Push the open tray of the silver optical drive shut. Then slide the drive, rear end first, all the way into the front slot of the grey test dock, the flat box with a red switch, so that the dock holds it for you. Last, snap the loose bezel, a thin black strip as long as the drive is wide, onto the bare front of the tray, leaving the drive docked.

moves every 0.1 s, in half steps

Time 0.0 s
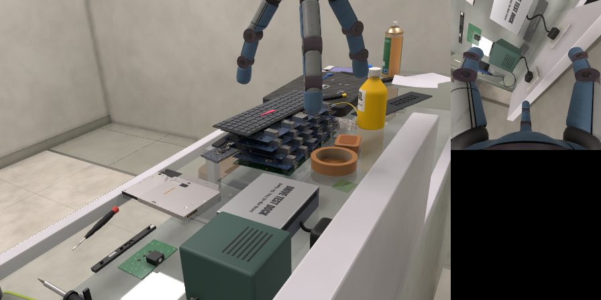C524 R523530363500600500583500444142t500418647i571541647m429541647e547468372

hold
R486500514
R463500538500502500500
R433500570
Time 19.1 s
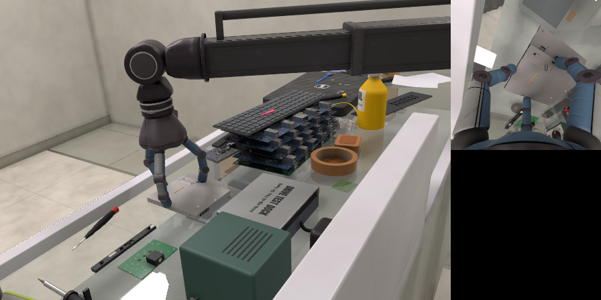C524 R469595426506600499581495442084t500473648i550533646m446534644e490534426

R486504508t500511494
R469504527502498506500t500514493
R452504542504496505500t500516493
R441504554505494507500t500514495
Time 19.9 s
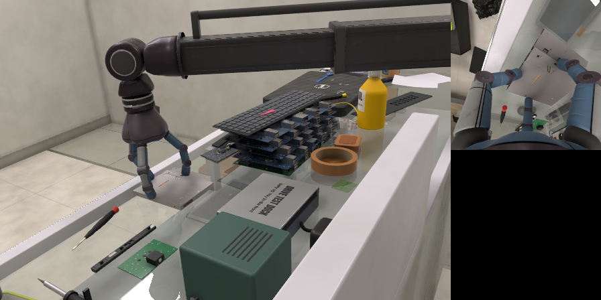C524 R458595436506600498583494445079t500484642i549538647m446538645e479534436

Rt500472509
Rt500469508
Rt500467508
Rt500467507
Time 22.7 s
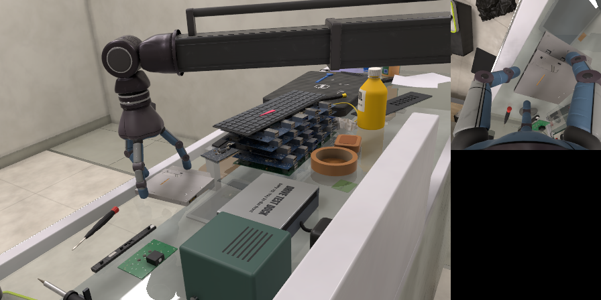C524 R457593438506600499583495445102t500478646i564543647m433541645e478532437

R500460500t500497501i503497500m499498501e502460499
hold
Rt500501500i502498500
hold
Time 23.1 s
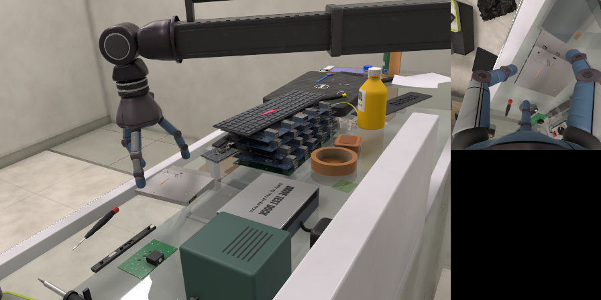C524 R457588438505600499583495445105t500475647i567540647m432540646e478527437

R500500500
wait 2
R505500492501520502500t500499500i497498500m505497501
R513500482501544504500i493495500m510494501
R520500473504574505500i491495499m511493500
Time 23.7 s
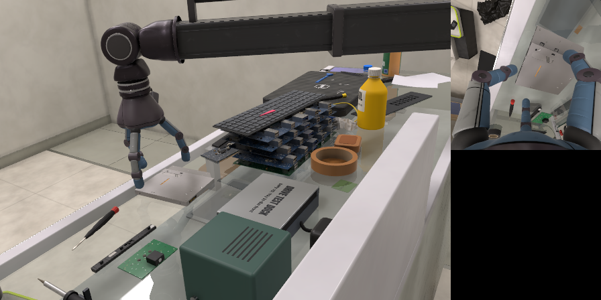C524 R458588437504600499576496435096t500475647i562536647m439536647e479527436

R524500467506594504500t500499500i492495499m510494500
R523500466506606504500i491495500m509494500
R523500466506610504500i490494500m510494500
R521500471508612503500i490494500m510494500
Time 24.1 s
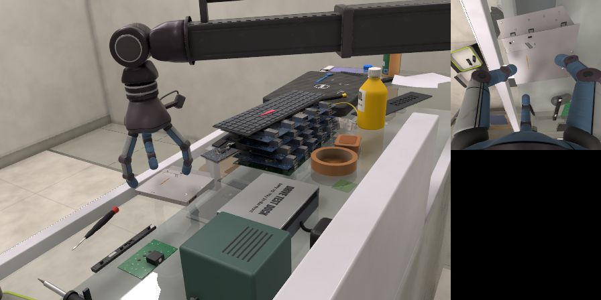C524 R461588431502600501529500404078t500474647i551529647m451528647e484527431

R521500475507614502500i490494500m510494500
R519500478509614501500i490494500m510494500
R521500481508614499500i490494500m510494500
R522500485508614499500i490494500m510494500
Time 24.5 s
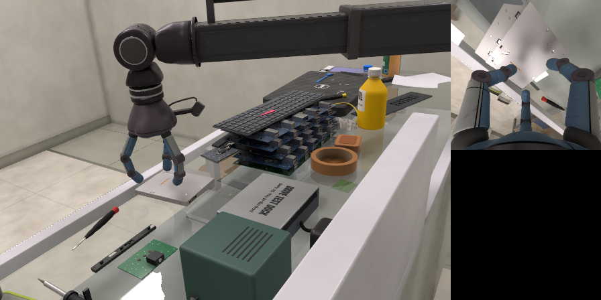C524 R465588428503600504468505406060t500474647i539522647m463521647e488527426

R524498489507614497500i489494500m511494500
R525498493507614495500i489494500m511494500
R526498496506614493500i489494500m510494500
R530498499504614494500i495497500m505497500
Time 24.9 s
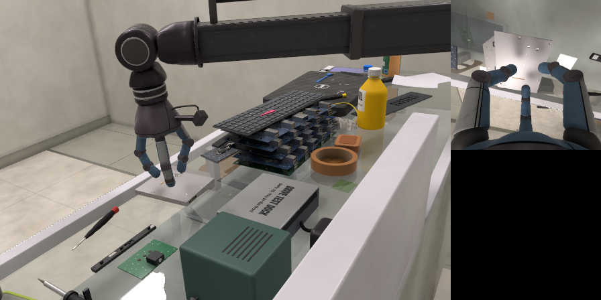C524 R469588427508600505419509443041t500474647i527515647m475514647e489527424

R533500502504614494500i495497500m504498500
R537498503503614492500t500503499i497498499m503498499
R542498503502614493500t500500499i497498500m502499500
R544498505501612491500
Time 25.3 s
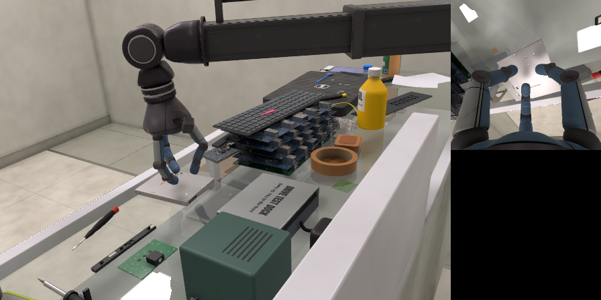C524 R475588427513599500401513501035t500475646i523513647m478513647e491527426

R549496505499610492500t500499500
R544498505499596492500
R537498503498576494500
R524498502499548496500
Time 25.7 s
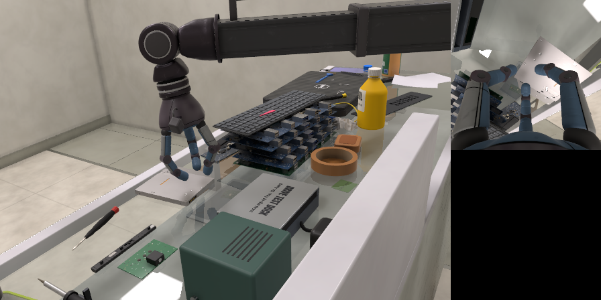C524 R482587428515599492415517549035t500474646i523513647m478513647e497527431

hold
R504498500500510500500
R500500500
hold
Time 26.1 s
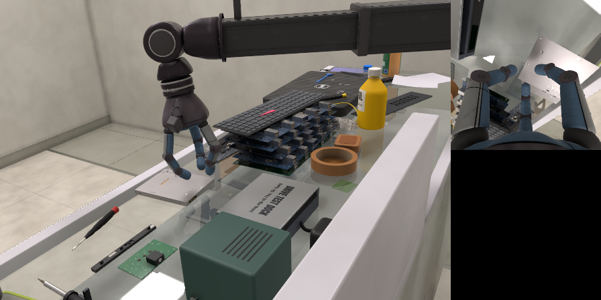C524 R483587428514599490418517555035t500474646i523513647m478513647e499527432

hold
Ri515509500m485509500
Ri523514503m477514503
Ri523514502m477514502
Ri524513499m477514499
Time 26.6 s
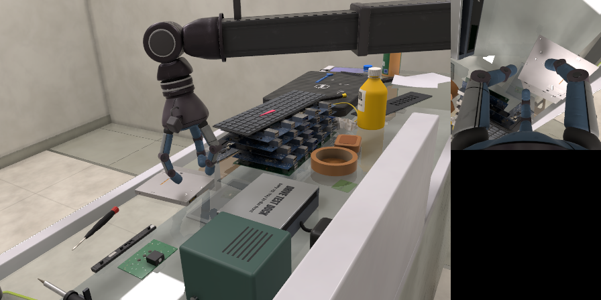C524 R483587428514599490418517555065t500474646i542524649m459524649e499527432

Ri524513496m476513496
Ri524513494m476513494
Ri523514492m477513492
Ri522513489m478513489
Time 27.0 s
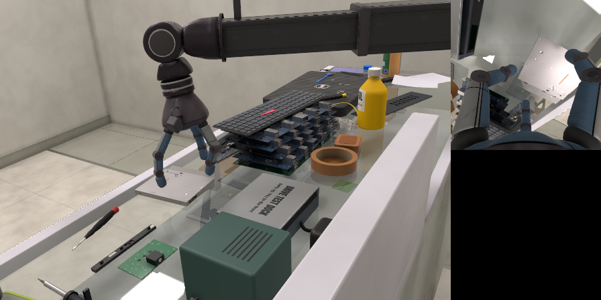C524 R483587428514599490418517555108t500474646i570540644m431540644e499527432

Ri519511489m482511490
Ri514508491m486508492
Ri510506493m490505494
Ri507504495m492504495
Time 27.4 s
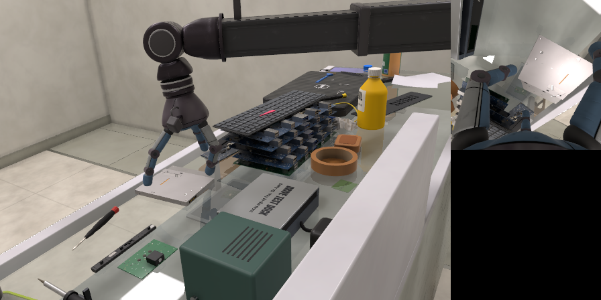C524 R483587428514599490418517555138t500474646i589551633m411551634e499527432

Ri506504495m493504494
Ri506504495m494504494
R500504500i506503495m495503496
R500518500e500518500
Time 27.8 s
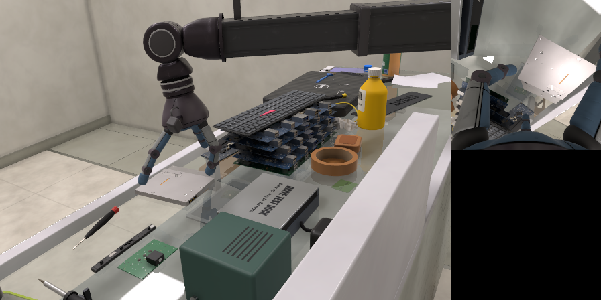C524 R483587428514599490418517555142t500474646i596555628m404555628e499527432

R500536500e500536500
R500552500e500550500
R500556500i501501499e500556500
R500546500e500546500
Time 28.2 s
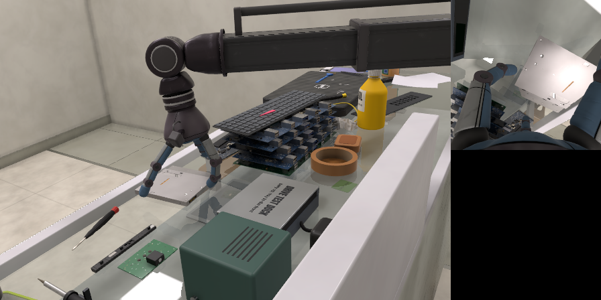C524 R483595428514599490418517555142t500474646i598556627m402556627e499533432

hold
hold
R500502500
Rt500499501
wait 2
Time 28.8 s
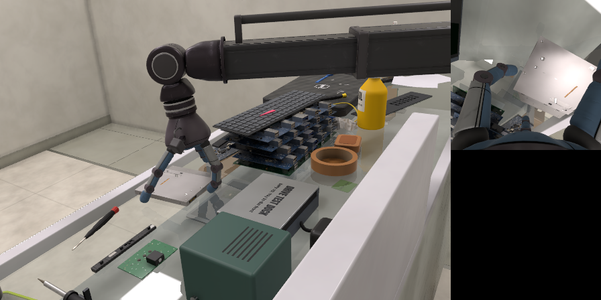C524 R483597428515598490418518555142t500475645i598556626m402556627e499537432

R493502503
R486502508
R478502510500500500500
R475502512
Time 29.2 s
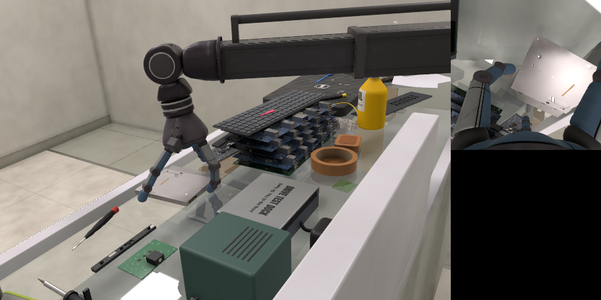C524 R481597429515598490419518555142t500471647i598556626m402556627e497537433

R472502511
R471502509
R469502509
R471502509
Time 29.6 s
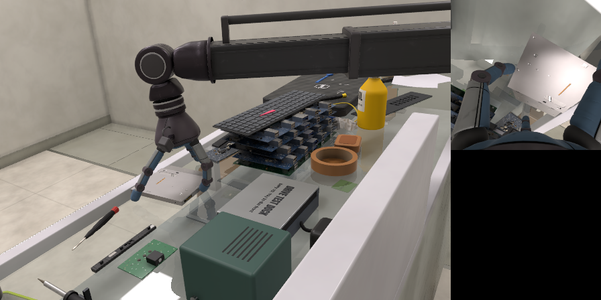C524 R477597430516598489419519555142t500470647i598556626m402556627e493537435

R477502507
hold
hold
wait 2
R493502498
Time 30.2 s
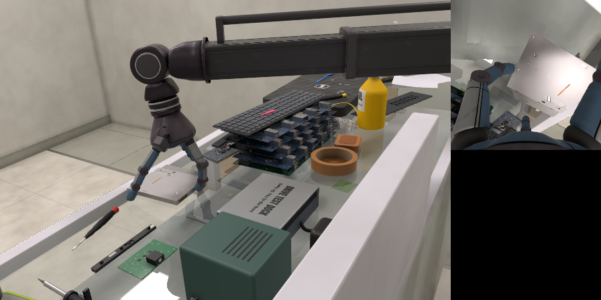C524 R475597431516598490419519555142t500470647i598556626m402556627e490537435

R492502497
R492502495
R491502493
R490502491
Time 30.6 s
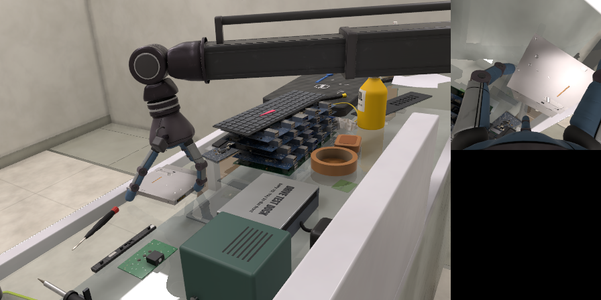C524 R475597430516598490419519555142t500471647i598556626m402556627e490537435

R492502490
R495502491
R499502492
hold
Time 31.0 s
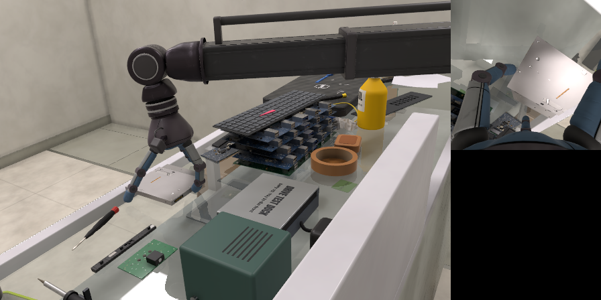C524 R474597429516598490419519555142t500473646i598556626m402556627e490537434

hold
hold
hold
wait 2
R497504499
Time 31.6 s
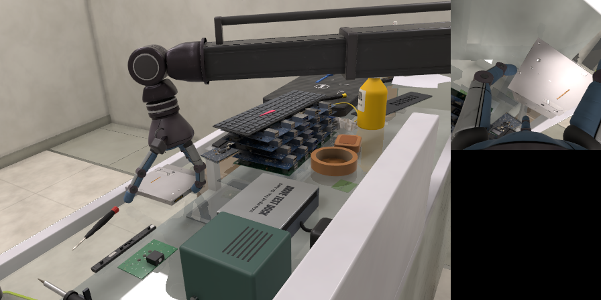C524 R475597429515598490419518555142t500474646i598556626m402556627e490537434

hold
hold
hold
R499504496
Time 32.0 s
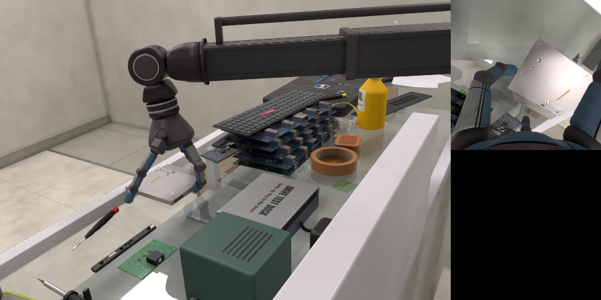C524 R475597429516598490419519555142t500474645i598556626m402556627e490537434

R500504496
R502504499
R503502501
R498502505
R493502509
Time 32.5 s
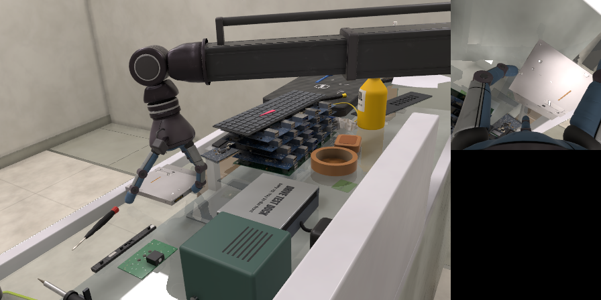C524 R475597429515598489419519555142t500476645i598556626m402556627e490537434

R489502511
R485502512
R487502511499498498500
R488500509498498494500
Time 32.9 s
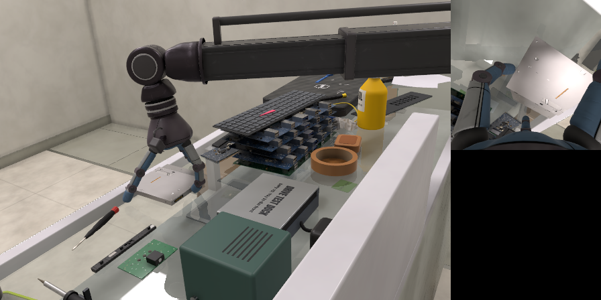C524 R474597430516598489419519555142t500470647i598556626m402556627e489537435

R492498507495498491500
R494496507494500489500
R496494506494500489500
R496492506494500489500
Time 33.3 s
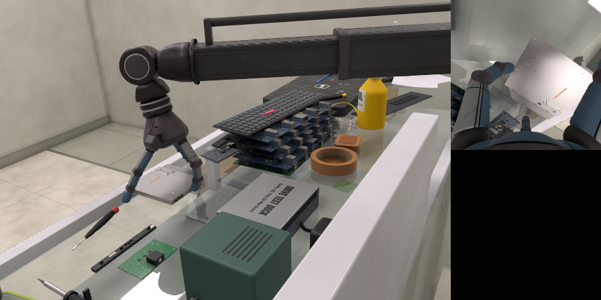C524 R473597430521597486420526554142t500469648i598556626m402556627e485537437

R495494504
R495496504496500495500
hold
hold
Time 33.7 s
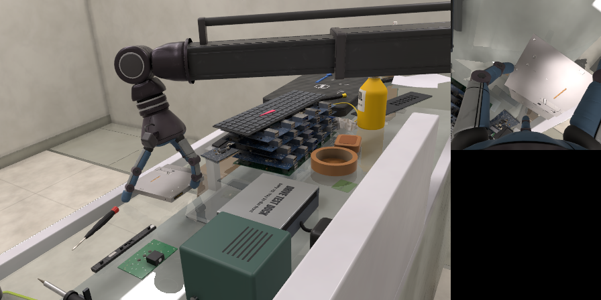C524 R473596430525596484421530553142t500468648i598556626m402556627e483537438

hold
hold
R497494503e499494503
R497486503e499486503
R497482503e499480503
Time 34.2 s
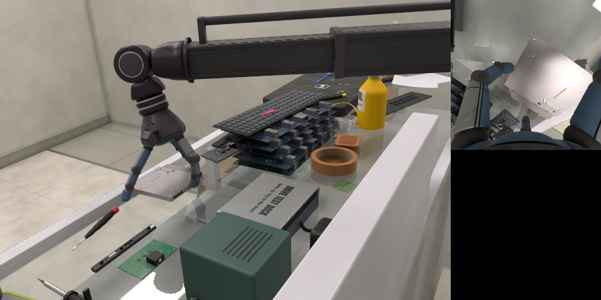C524 R473595430525595483421530553142t500468648i598556626m402556627e482536439

Re501484502
R499492503
R499498503
hold
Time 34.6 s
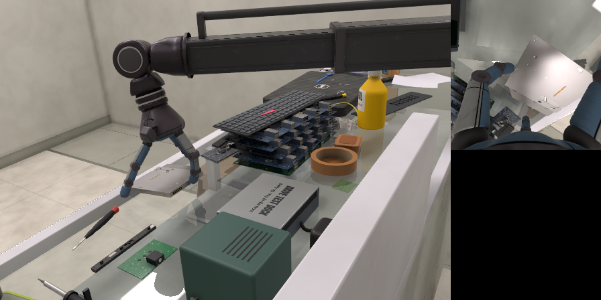C524 R473593430525595483421530553142t500469648i598556626m402556627e482534439

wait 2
R497498503
R497496503
hold
R499496503
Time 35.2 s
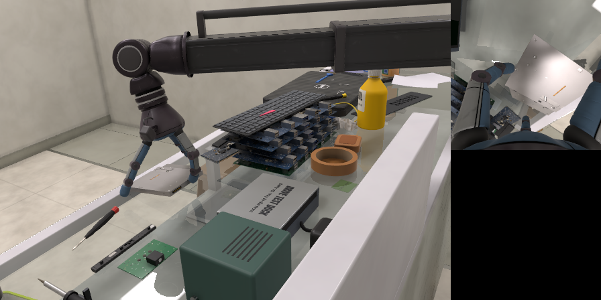C524 R473593430525595483421530553142t500470648i598556626m402556627e482534439

hold
hold
hold
Ri498499502m502499502
Ri487493512m513493512
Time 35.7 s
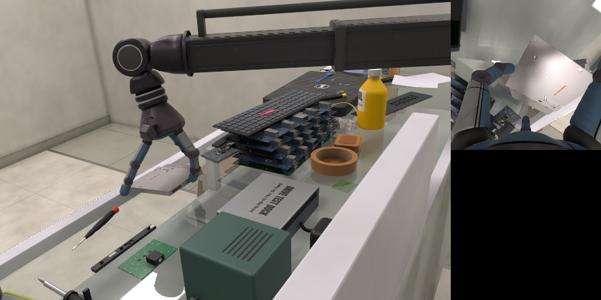C524 R473592430525595483421530553142t500470648i598556627m402556627e482534439

Ri479488517m521488517
Ri480488515m519489514
Ri485491509m514492508
Ri490494504m510494504
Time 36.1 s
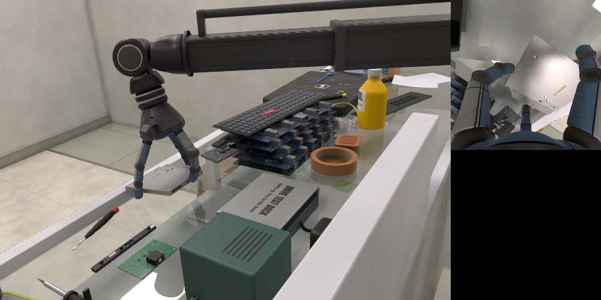C524 R473592430525595483421530553122t500470648i576544644m423544643e482534439

Ri492495503m509495503
Ri492495502m509495503
Ri494496501m511494503
Ri491496501m513493503
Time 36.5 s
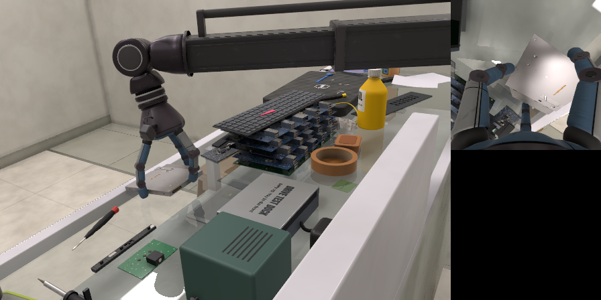C524 R473592431525595483421530553112t500470648i570539646m429540645e482534439

Ri489496502m515493504
Ri485495503m518492504
Ri480494504m521492505
Ri476493504m524491505
R500496500
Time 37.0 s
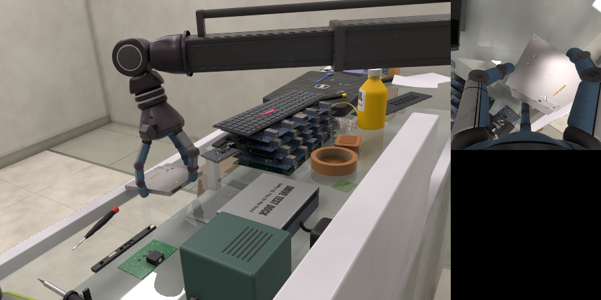C524 R473592431525595483421530553110t500469648i568538645m430539645e482534439

R500488500e502486499
R500478500e502478499
R500474500e502474499
hold
